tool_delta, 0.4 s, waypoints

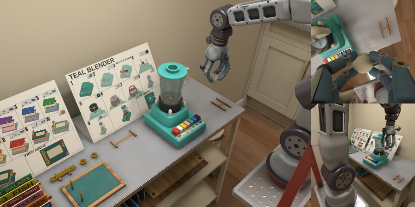R 251 682 1017, 0 100 1, 94 0 35, 20, tips 19 -18 145, 18 18 145, -18 18 145, -18 -18 145. Base. Camera 924, 2 63 77, 100 -2 0

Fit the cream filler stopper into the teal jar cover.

R509423424500499510485t499513495i500480492m500479492r500520492 B500500500
